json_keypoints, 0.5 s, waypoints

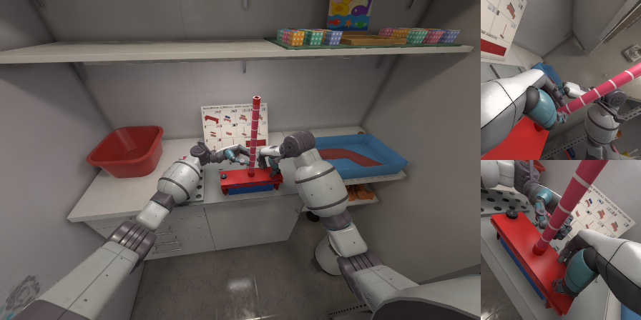R 641 -215 991, 0 0 -100, 92 40 0, 43, tips 21 25 153, 30 86 153, 6 89 154. L 648 -125 1055, -76 -65 0, -65 76 0, 13, tips 22 -42 152, 30 -75 154, 6 -76 153. Base. Head -8 42. Camera 113 -10 1552, 74 -10 -67, -14 -99 0
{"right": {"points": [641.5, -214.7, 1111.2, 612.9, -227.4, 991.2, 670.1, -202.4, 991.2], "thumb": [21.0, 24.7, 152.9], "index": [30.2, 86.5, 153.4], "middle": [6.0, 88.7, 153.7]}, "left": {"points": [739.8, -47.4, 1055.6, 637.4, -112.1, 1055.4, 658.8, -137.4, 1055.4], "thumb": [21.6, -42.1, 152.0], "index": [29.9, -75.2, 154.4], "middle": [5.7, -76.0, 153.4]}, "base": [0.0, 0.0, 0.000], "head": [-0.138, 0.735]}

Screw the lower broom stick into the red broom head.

{"right": {"points": [642.0, -215.6, 1095.5, 612.4, -228.8, 975.8, 670.4, -203.5, 975.3], "thumb": [21.0, 26.3, 152.9], "index": [30.2, 90.0, 154.7], "middle": [6.0, 89.5, 154.8]}, "left": {"points": [748.1, -66.0, 1052.8, 640.9, -120.9, 1052.3, 651.6, -138.0, 1052.2], "thumb": [21.3, -49.8, 149.8], "index": [29.7, -64.5, 151.2], "middle": [5.5, -73.5, 153.4]}, "base": [0.0, 0.1, 0.000]}
